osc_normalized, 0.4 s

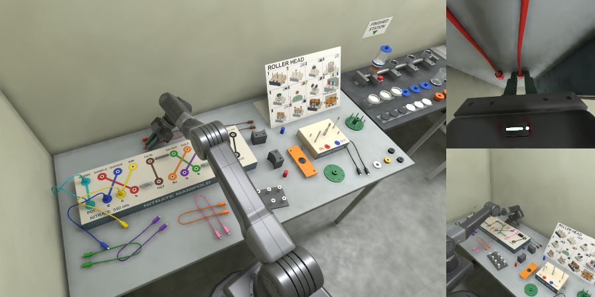R 827 27 16, 9 74 -67, -99 12 0, 15. Base. Camera 58 265 1009, 45 -40 -80, -61 -79 5

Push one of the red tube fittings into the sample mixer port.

[-0.007, 0.003, 0.140, -0.011, -0.042, 0.042, 1.00, 0.000, 0.000, 0.000]
